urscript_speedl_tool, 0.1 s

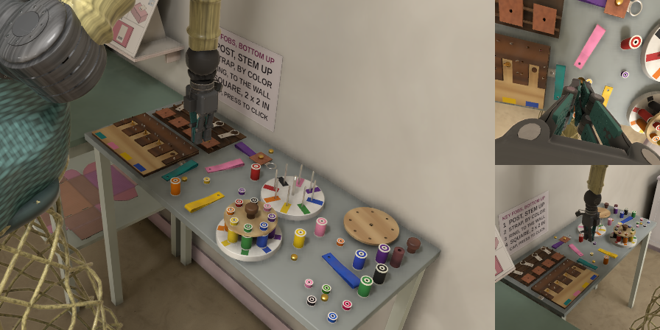R -73 766 1232, 1 100 0, 63 -1 -77, 4. Base. Camera 905, 4 57 82, 100 -7 0

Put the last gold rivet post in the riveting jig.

speedl(in_tool([-0.061, -0.253, 0.071, -0.04, 0.02, -0.11]), a=5)
rq_move(255)
set_base([0.000, 0.000, 0.00])
